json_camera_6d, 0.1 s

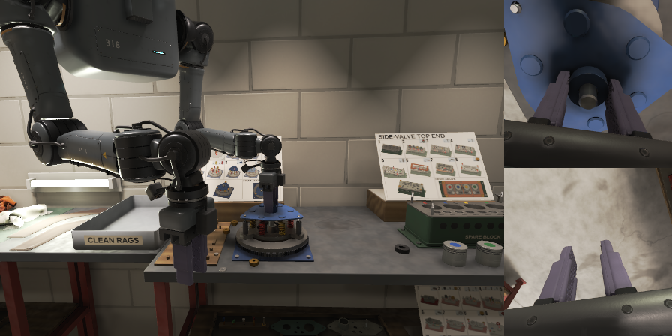R -105 179 481, 1 98 18, 39 -17 90, 31. L 66 131 931, 3 98 18, 39 -17 90, 43. Base. Camera 419, -2 -98 -18
{"right": {"position": [-0.105, 0.179, 0.481], "rotation": [-0.920, -0.058, 0.388, 0.392, -0.173, 0.903], "gripper": 0.031}, "left": {"position": [0.066, 0.131, 0.931], "rotation": [-0.920, -0.042, 0.391, 0.392, -0.175, 0.903], "gripper": 0.043}, "base": [0.000, 0.000, 0.000]}

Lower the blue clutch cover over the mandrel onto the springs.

{"right": {"position": [-0.104, 0.179, 0.481], "rotation": [-0.920, -0.058, 0.388, 0.392, -0.173, 0.903], "gripper": 0.031}, "left": {"position": [0.067, 0.135, 0.932], "rotation": [-0.919, -0.042, 0.392, 0.393, -0.175, 0.903], "gripper": 0.033}, "base": [0.000, 0.000, 0.000]}
